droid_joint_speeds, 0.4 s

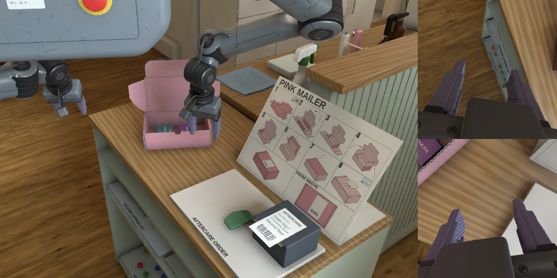R joints 35 54 -80 109 -56 -49 156, 323 -263 131, 16 -8 -98, -46 -89 0, 64. L joints 2 32 -50 113 7 -70 48, 402 123 187, 50 -3 -87, -5 -100 0, 56. Torso joints 707. Base. Camera -698 -139 801, 82 -11 -56, -13 -99 1

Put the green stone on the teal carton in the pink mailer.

[-0.35, 0.33, -0.15, 0.42, 0.39, -0.32, 0.47, 0.32, 0.00, 0.00, 0.00, -0.01, 0.00, 0.01, 0.00, 0.40, 0.003, 0.000, 0.000, 0.000]
